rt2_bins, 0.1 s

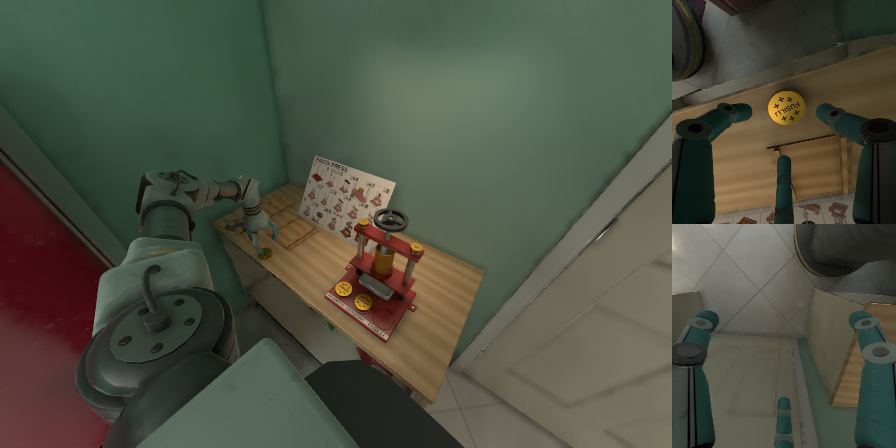R 400 -290 282, 0 0 -100, 37 93 0, 142, tips 0 -82 147, 71 41 147, -71 41 147. L 344 701 74, 0 0 -100, -30 96 0, 78, tips 0 47 146, 40 -23 147, -41 -23 147. Base. Head 44 39. Camera 88 57 684, 56 53 -64, 69 -72 0

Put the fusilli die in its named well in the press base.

0 128 129 128 127 128 128 0 128 128 128 128 128 128 128 128 128 128 129 127 128 128 128 115 128 128 128 128 128 128 128 128 128 128 128 128 128 128
